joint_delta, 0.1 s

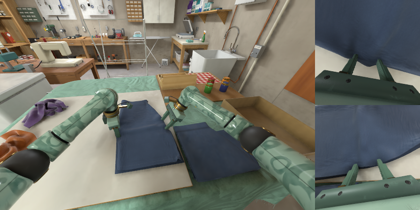R joints 71 26 -53 71 114 -98 -38, 608 -115 822, -1 54 -84, 98 16 9, 56. L joints 73 18 -53 76 103 -133 13, 593 143 819, 0 1 -100, -98 -19 0, 56. Torso joints 230. Base. Head -8 38. Camera 199 -12 1277, 78 -11 -62, -14 -99 0

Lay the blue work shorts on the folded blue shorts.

R506490496478509488496500 L499499500497500501497500 B500500500
